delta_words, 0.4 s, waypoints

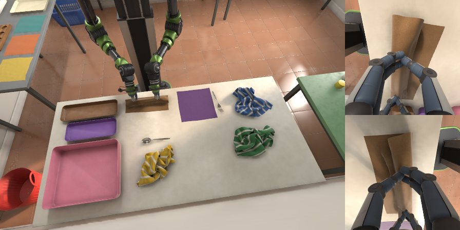R -287 1006 627, 0 100 0, -13 0 99, 0, tips 0 -5 145, 12 4 146, -12 4 146. L -126 1006 642, 0 100 0, 13 0 -99, 0, tips 0 5 145, 12 -4 147, -12 -4 146. Base. Camera 1057, -1 90 44, 100 1 0

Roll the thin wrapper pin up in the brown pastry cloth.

R down 5 near 1 tipaway 1 tipright 1 open 1t500511494i500490496m500489496 L down 5t500490496i500509497m500508497 B500500500
